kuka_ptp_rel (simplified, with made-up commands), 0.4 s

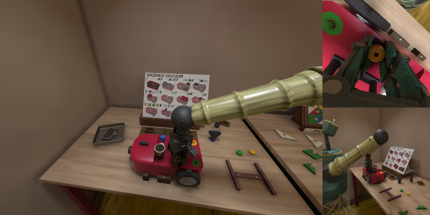R joints 125 21 69 130 -68 -65 -115, 466 62 156, 1 0 -100, -53 85 -1, 24. Torso joints 590. Base. Camera 135 29 626, 81 28 -52, 33 -94 0

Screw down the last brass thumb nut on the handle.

PTP_REL {A1 6.18, A2 -2.59, A3 -5.90, A4 -0.05, A5 4.49, A6 6.55, A7 42.50}
GRIP(14.2)
